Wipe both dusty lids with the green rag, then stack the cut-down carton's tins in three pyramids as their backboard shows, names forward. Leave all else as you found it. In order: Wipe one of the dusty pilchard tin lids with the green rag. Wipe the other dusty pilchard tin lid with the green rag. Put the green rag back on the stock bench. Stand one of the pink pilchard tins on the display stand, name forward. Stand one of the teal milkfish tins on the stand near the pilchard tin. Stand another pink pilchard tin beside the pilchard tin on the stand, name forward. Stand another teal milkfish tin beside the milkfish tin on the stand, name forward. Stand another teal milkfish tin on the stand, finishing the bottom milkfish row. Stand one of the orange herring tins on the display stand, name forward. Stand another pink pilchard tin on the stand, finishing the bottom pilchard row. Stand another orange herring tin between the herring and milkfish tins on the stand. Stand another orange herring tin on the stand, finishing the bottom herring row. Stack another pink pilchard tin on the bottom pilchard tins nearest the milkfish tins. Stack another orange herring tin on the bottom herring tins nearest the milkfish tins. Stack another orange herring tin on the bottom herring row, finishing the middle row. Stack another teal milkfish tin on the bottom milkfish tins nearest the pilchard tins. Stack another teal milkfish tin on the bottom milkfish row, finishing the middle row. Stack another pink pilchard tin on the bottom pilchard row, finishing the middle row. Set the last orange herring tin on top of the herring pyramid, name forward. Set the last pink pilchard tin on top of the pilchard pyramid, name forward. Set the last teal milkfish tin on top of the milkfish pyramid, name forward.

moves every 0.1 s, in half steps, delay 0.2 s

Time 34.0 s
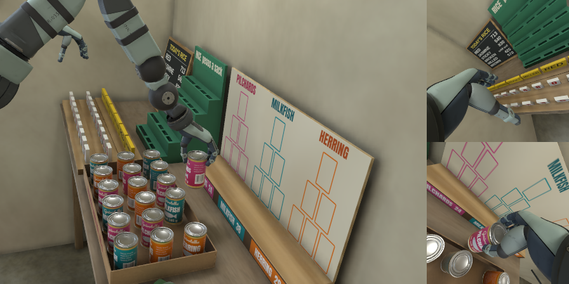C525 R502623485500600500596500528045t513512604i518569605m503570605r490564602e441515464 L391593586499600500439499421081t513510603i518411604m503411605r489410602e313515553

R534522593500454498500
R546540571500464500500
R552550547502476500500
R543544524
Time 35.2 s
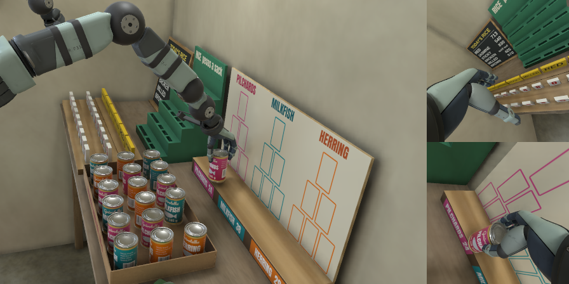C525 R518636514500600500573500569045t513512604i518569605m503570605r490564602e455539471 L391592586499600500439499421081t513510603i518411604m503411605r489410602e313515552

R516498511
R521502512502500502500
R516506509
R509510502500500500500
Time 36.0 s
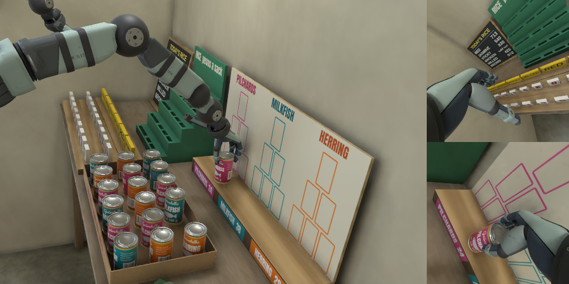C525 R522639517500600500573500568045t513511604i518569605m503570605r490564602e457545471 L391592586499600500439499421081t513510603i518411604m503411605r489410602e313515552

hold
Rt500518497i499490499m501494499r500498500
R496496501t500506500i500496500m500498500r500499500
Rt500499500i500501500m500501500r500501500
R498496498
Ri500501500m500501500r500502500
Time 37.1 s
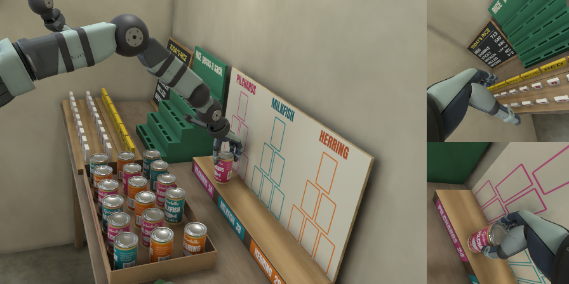C525 R522638517500600500573500568052t513508604i518572605m503573605r490568602e457545471 L391592586499600500439499421081t513510603i518411604m503411605r489410602e313515552

Rt500498500m500501500
R498488498m500499500
R498468498
R487450494
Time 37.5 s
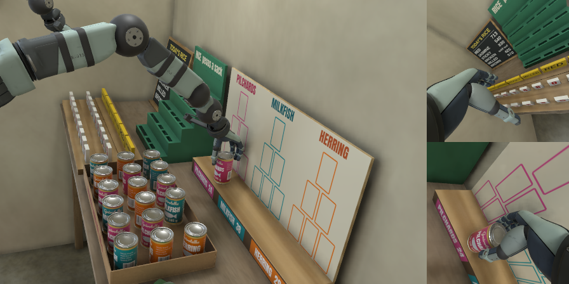C525 R522638517500600500573500568065t513500604i518577605m503578605r490577602e457545471 L391592586499600500439499421081t513510603i518411604m503411605r489410602e313515552

R469438486t500501500
R443448480500512500500
R416476477500530500500e443434523
R398504479500548500500e431450542
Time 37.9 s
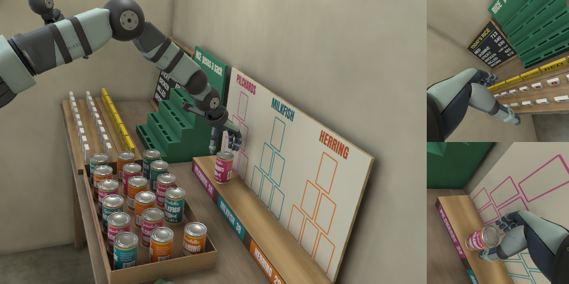C525 R519628515500600500573500568064t513501604i518577605m503578605r490578602e454537470 L391592586499600500439499421081t513510603i518411604m503411605r489410602e313515552

R396518487500562500500
R396526498500568500500
R398530501500568500500
R402530500500564500500
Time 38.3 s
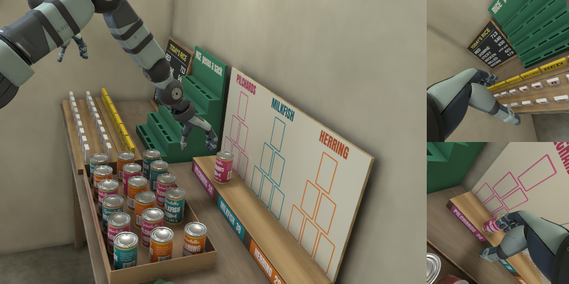C525 R498629512500600501593500537063t513501604i518577605m503578605r490578602e441525477 L391592586499600500439499421081t513510603i518411604m503411605r489410602e313515552

R410526499500554500500
R429526499500538500500
R457528500500520500500
R480524500500508500500
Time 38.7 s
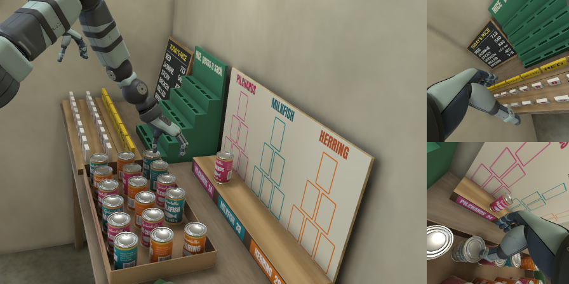C525 R478635513500600500600500496063t513501604i518577605m503578605r490578602e427526488 L391593586499600500439499421081t513510603i518411604m503411605r489410602e313515552

R494514499
R498506498
hold
hold
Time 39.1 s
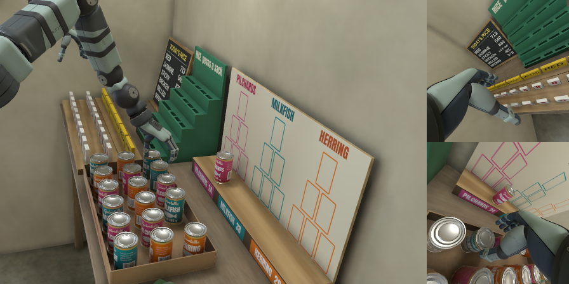C525 R474640513500600500599500490063t513501604i518577605m503578605r490578602e424530492 L391593586499600500439499421081t513510603i518411604m503411605r489410602e313515552

hold
hold
R502512500t500504500i500496500m500496500r500497500
R504526501t500506500i500495500m500495500r500495500
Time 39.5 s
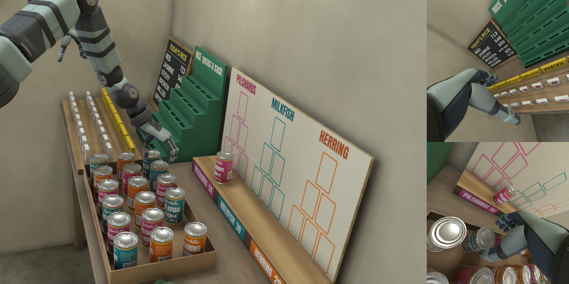C525 R474640513500600500599500490063t513501604i518577605m503578605r490578602e424530492 L391592586499600500439499421081t513510603i518411604m503411605r489410602e313515552

R502534500i500495500m500495500r500495500
R500536498t499506500i500495500m500495500r500495500
R500534498t499505500i500495500m500495500r500495500
R500528498t500505500i500495500m500495500r500495500
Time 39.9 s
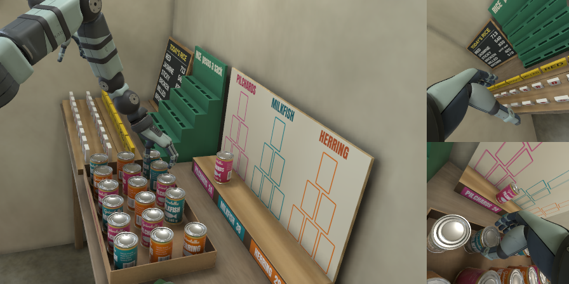C525 R474645513500600500599500490053t513507604i518572605m503573605r490573602e425534494 L391593586499600500439499421081t513510603i518411604m503411605r489410602e313515552

R500516498t500501500i500499500m500500501r500495500
Rt501510500i500496500m500498500
Rt501519498i499491499m500496499
Rt501524496i499488499m500493499
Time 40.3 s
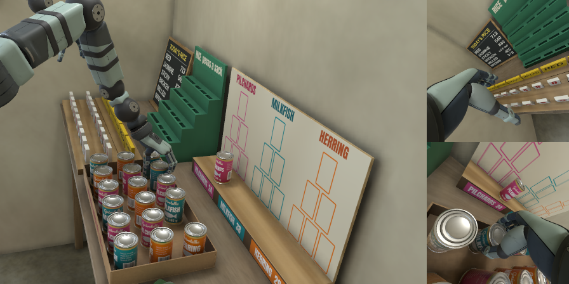C525 R474650513500600500599500490049t513508604i518569605m503570606r490567602e427539496 L391592586499600500439499421081t513510603i518411604m503411605r489410602e313515552

Ri499488499m500493499
Rt501523495i500486498m501491498r500497500
R499498496i500485498m501490498
R499476496r500496499
R500448498
R502414498500492500500
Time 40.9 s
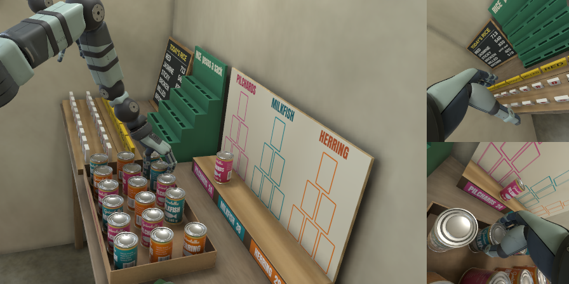C525 R474650513500600500599500490045t513511604i519569605m503570605r489565602e427539496 L391593586499600500439499421081t513510603i518411604m503411605r489410602e313515552

R503394493500480500500
R524394479500464500500
R552412464500450502500
R580450448500444502500
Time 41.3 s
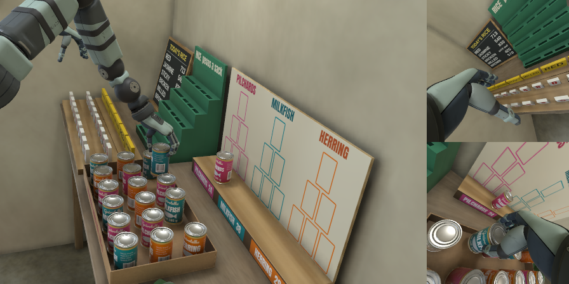C525 R475632513500600500600500500045t513511604i519568605m503570605r489564602e424526490 L391592586499600500439499421081t513510603i518411604m503411605r489410602e313515552

R598482436500442500500
R605500433500442500500
R604502435500440500500
R602506440500440500500
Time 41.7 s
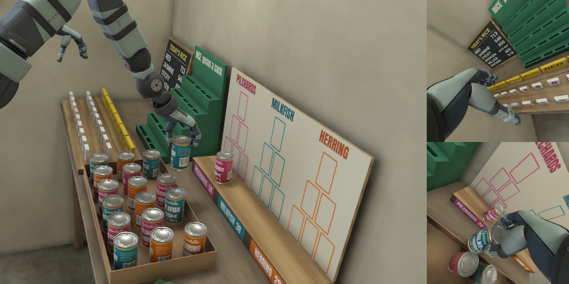C525 R489623504500600500594500534045t513511604i519568605m503570605r489564602e435515471 L390592586499600500439499421081t513510603i518411604m503411605r489410602e313515552

R601516452500442498500
R592538478500452498500
R578554503500466500500t500524495i498487498r501498500
R556548516500482500500
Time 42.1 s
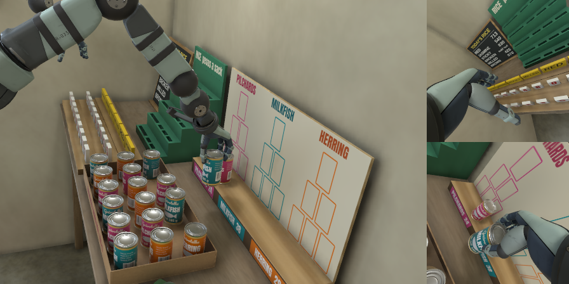C525 R515626491500600500569500573045t513511604i519568605m503570605r489564602e454524453 L391592585499600500439499421081t513510603i518411604m503411605r489410602e313515552

R534532516500494498500
R514514511
R503502504
R498496500
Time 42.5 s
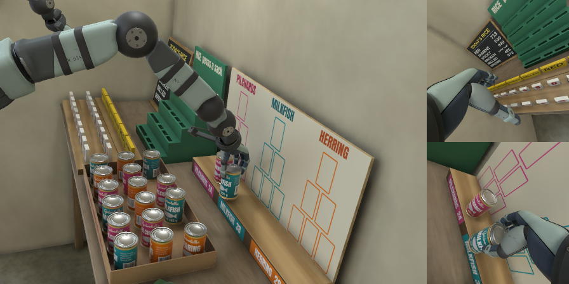C525 R526636493499600500560501580045t513511604i518568605m503570605r490564602e463541452 L391593586499600500439499421081t513510603i518411604m503411605r489410602e313515552

hold
hold
hold
hold
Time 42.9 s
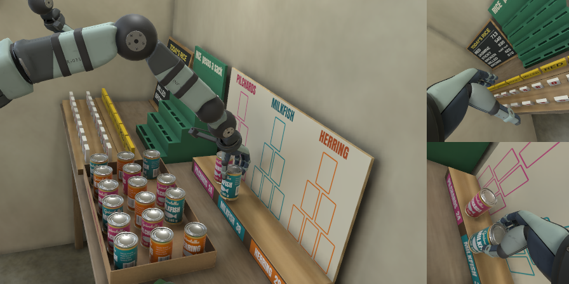C525 R527636494499600500560500580045t513511604i518568605m503570605r490564602e464542453 L391592585499600500439499421081t513510603i518411604m503411605r489410602e313515552

hold
hold
R494494499
hold
hold
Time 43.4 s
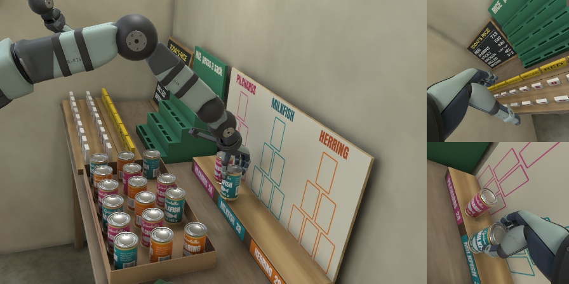C525 R527636494500600500560500580045t513511604i518568605m503570605r490564602e464542453 L391592585499600500439499421081t513510603i518411604m503411605r489410602e313515552

hold
R508496509
R519498515
R519502515500500498500
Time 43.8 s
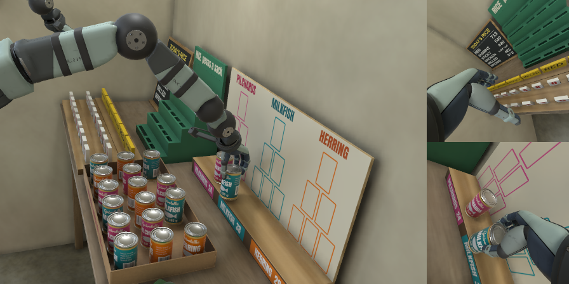C525 R526636494499600500560500580045t513511604i518568605m503570605r490564602e464542453 L391592585499600500439499421081t513510603i518411604m503411605r489410602e313515552

R516506509
R507510505
R500510502
R498504500
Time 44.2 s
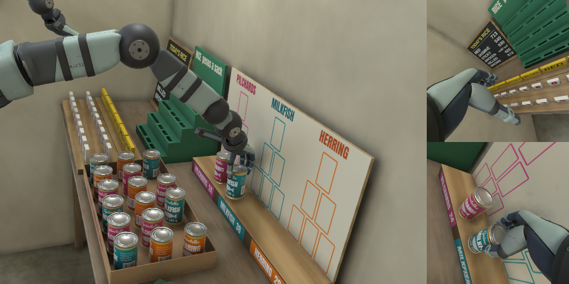C525 R531638497500600500560500580045t513511604i518568605m503570605r490564602e465547454 L391593586499600500439499421081t513510603i518411604m503411605r489410602e313515552

hold
hold
hold
Rt500512498i500493499m500496499r500499500
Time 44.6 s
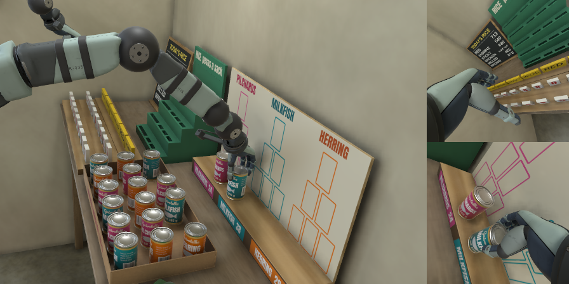C525 R531638497501600500560499580045t513511604i518568605m503569605r490564602e465549454 L391592585499600500439499421081t513510603i518411604m503411605r489410602e313515552

R496500499t500501500i500501500m500501500r500501500
Rt501500500
Rt501500500i500501500m500501500r500501500
Rt501500500i500501500m500501500r500501500
Rt500499500i500501500m500502500r500502500
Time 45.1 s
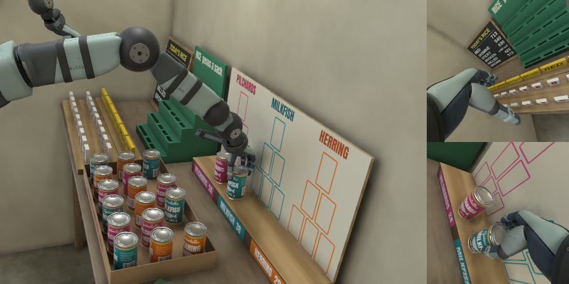C525 R531638497500600500560500580049t512508604i518569605m503570605r490565602e465548454 L391593585499600500439499421081t513510603i518411604m503411605r489410602e313515552

Rt500496500i500505500m500505500r500505500
Rt500492500i500508500m500508500r500511500
R498498498t500493500i500506500m500506500r500510500
Rt500496500m500502500r500507500
R498498498t500499500
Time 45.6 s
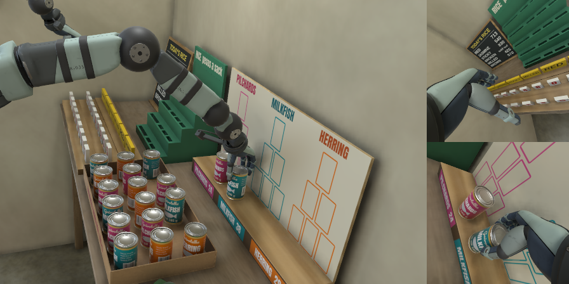C525 R531639497500600500560500580058t513505604i518574605m503576605r490571602e465548454 L391592585499600500439499421081t513510603i518411604m503411605r489410602e313515552

hold
hold
R498478498t500501500
R493456497
R476438490
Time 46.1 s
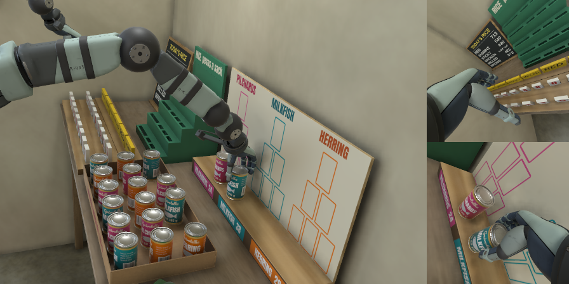C525 R531639497500600500560500580064t513501604i518577605m503578605r490578602e465549454 L391592585499600500439499421081t513510603i518411604m503411605r489410602e313515552

R451440481500496500500
R424462476500486500500
R402490478500472500500
R393512486500462502500
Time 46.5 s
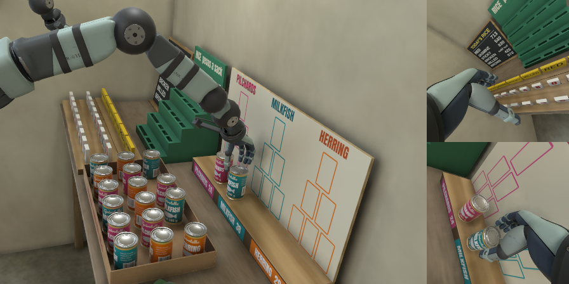C525 R527629495501600500559500580063t513501604i518577605m503578605r490578602e462537452 L391592586499600500439499421081t513510603i518411604m503411605r489410602e313515552

R393522496498456502500
R393528502498454502500
R393528506500454500500
R401526505500460500500
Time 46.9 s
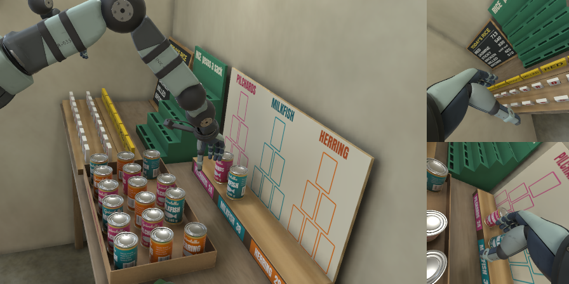C525 R506630492500600500538500593063t513501604i518577605m503578605r490578602e458529451 L391592585499600500439499421081t513510603i518411604m503411605r489410602e313515552

R413524503500468502500
R437524502500480502500
R465526501500490500500
R484518501
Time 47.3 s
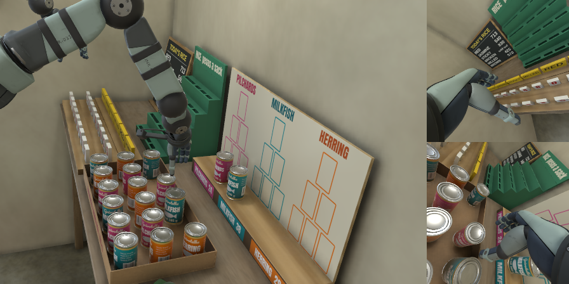C525 R485635493500600500509500600063t513501604i518577605m503578605r490578602e456528454 L391592586499600500439499421081t513510603i518411604m503411605r489410602e313515552

R494508499
hold
R498500498
hold
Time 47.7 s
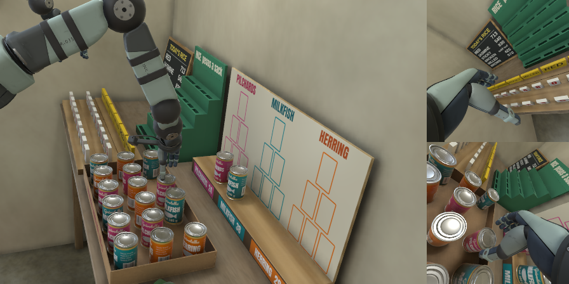C525 R481639494500600500505500600063t513501604i518577605m503578605r490578602e457530456 L391592586499600500439499421081t513510603i518411604m503411605r489410602e313515552

hold
hold
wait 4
R502510502t500504500i500496500m500496500r500497500
R505524503t500506500i500494500m500495500r500495500
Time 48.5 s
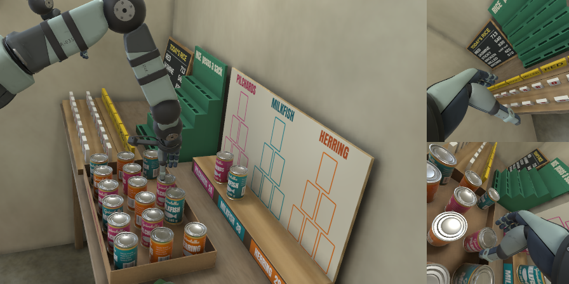C525 R481640493500600500505500600063t513501604i518577605m503578605r490578602e457530456 L391592586499600500439499421081t513510603i518411604m503411605r489410602e313515552

R502534502t500506500m500495500r500495500
R498536500t500506500i500495500m500495500r500495500
R498534500t500505500i500495500m500495500r500495500
R498528500t500505500i500498500m500495500r500495500
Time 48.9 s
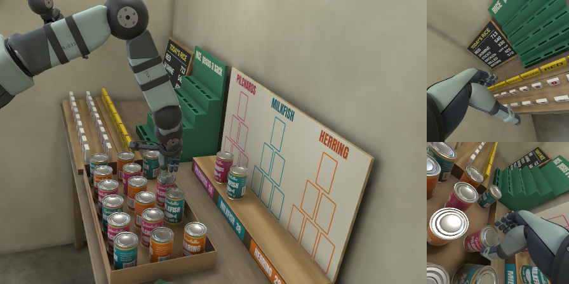C525 R482643494500600500505500600055t513505604i518573605m503574605r490574602e459534457 L391592586499600500439499421081t513510603i518411604m503411605r489410602e313515552

R498516498t499500500i500501500m500498500r500495500
Rt500509500i500495500r500496500
Rt501518498i499490499m501496499
Rt501525496i499486499m501494499
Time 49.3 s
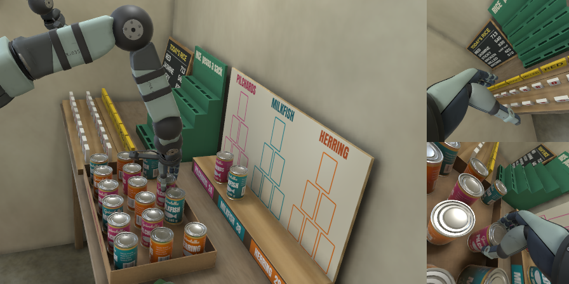C525 R482650494500600500505500600049t513508604i518570605m503570605r490567602e461539458 L391592585499600500439499421081t513510603i518411604m503411605r489410602e313515552

Rt501523496m501493499
Rt501523495i500485498m500492499r500498500
R498496500
R498480498m500491499
R500456500500502500500r500497499
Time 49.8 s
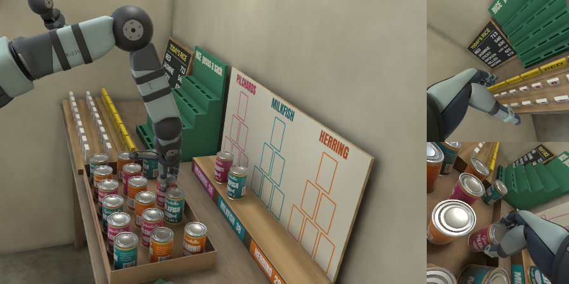C525 R482650494500600500505500600046t513511604i518569605m503570605r490565602e461539458 L391592585499600500439499421081t513510603i518411604m503411605r489410602e313515552

R503428506500512500500
R507416517500528500500
R522434543500550498500
R540462568500568498500
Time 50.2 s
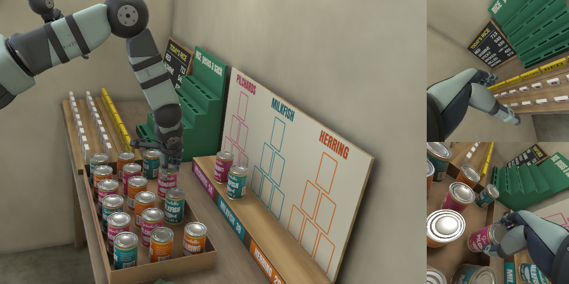C525 R483640495500600500511500599045t513511604i518569605m503569605r489563602e458532457 L391592585499600500439499421081t513510603i518411604m503411605r489410602e313515552

R551486584500576500500
R555496587502578500500
R559500584502580498500
R559500576502576498500
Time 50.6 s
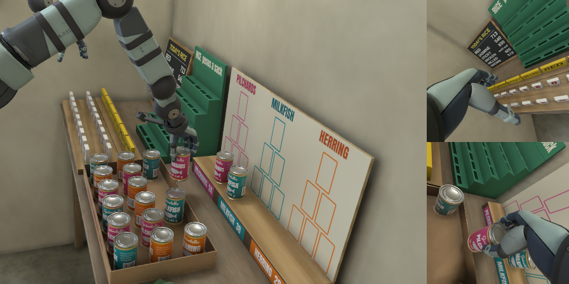C525 R491633509499600499556501583045t513511604i518569605m503569605r489563602e450525464 L391593586499600500439499421081t513510603i518411604m503411605r489410602e313515552

R561502564502562498500
R564504549500546500500
R555506532500526500500
R540504517
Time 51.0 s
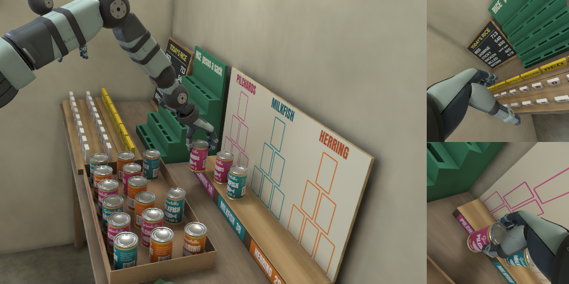C525 R504634524500600500589500546045t513511604i518569605m503569605r489563602e445533479 L391592586499600500439499421081t513510603i518411604m503411605r489410602e313515552

R520500506
R509498502
hold
hold
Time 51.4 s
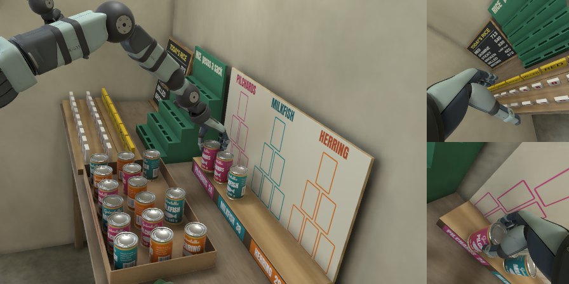C525 R512636528499600500592501539045t513511604i518569605m503569605r489563602e447541482 L391593586499600500439499421081t513510603i518411604m503411605r489410602e313515552

hold
hold
R509498502
R516498507
R518502509
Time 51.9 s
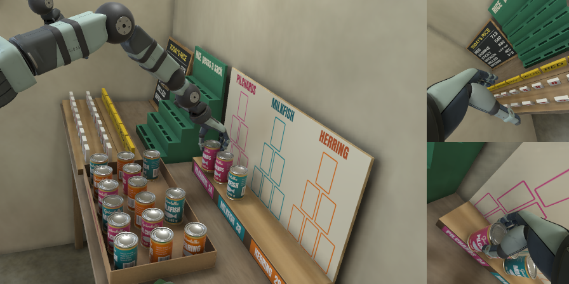C525 R512636529500600500592500540045t513511604i518569605m503569605r489563602e447542482 L391592586499600500439499421081t513510603i518411604m503411605r489410602e313515552

R516506507
R509510504
R502510502
R498506498
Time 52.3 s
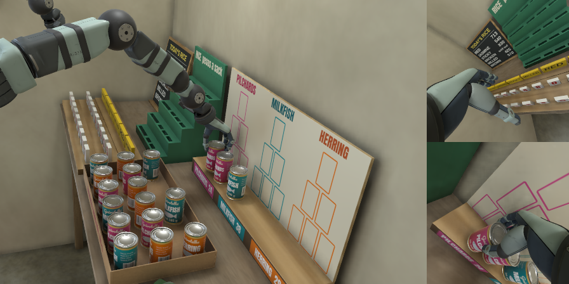C525 R516637530500600500592500540045t513511604i518569605m503569605r489563602e448546482 L391592586499600500439499421081t513510603i518411604m503411605r489410602e313515552

hold
hold
hold
R498498498
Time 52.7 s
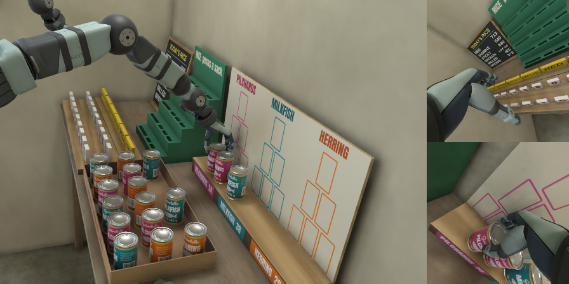C525 R517639531500600500592500539045t513511604i518569605m503569605r489563602e449548483 L391592586499600500439499421081t513510603i518411604m503411605r489410602e313515552

R498500498
R498504498
R498496498
hold
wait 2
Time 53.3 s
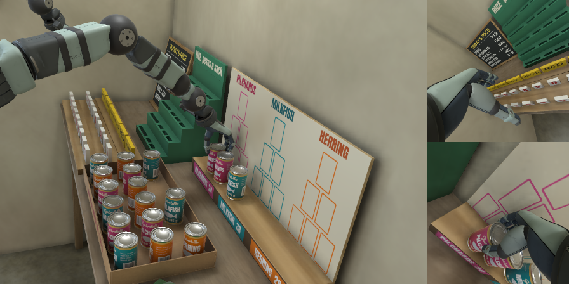C525 R517639531500600500592500539045t513511604i518568605m503569605r489563602e449548483 L391592586499600500439499421081t513510603i518411604m503411605r489410602e313515552

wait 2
Rt500517498i499490499m501494499r500499500
R498494498t500505500i500497500m500498500r500499500
Rt500499500i500501500m500501500r500501500
hold
Ri500501500m500501500r500502500
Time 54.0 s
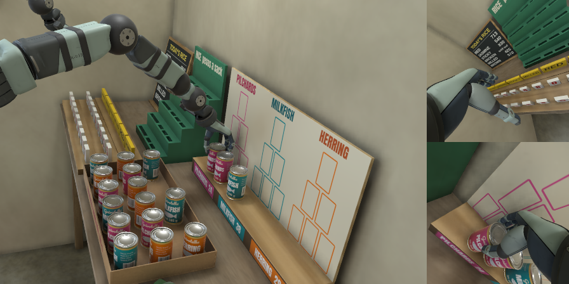C525 R517639531500600500592500539047t513509605i518569605m503569606r489563602e449548483 L391592586499600500439499421081t513510603i518411604m503411605r489410602e313515552

Rt500500499i500501500m500501500
Rt500497500i500504500m500503500r500504500
Rt500492500i500507500m500506500r500509500
Rt500492500i500507500m500507500r500512500
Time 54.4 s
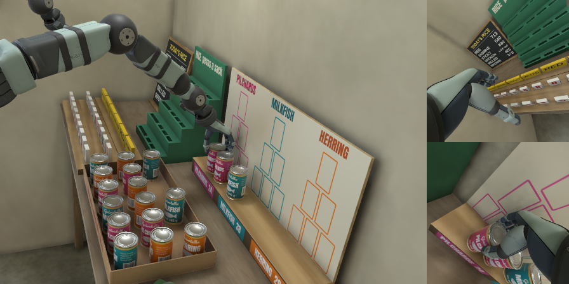C525 R517638531500600500592500539050t513508604i518571605m503571606r489565602e449548483 L391592586499600500439499421081t513510603i518411604m503411605r489410602e313515552

Rt500495500i499503500m500504500
Rt500499500
R498488498
R497466496
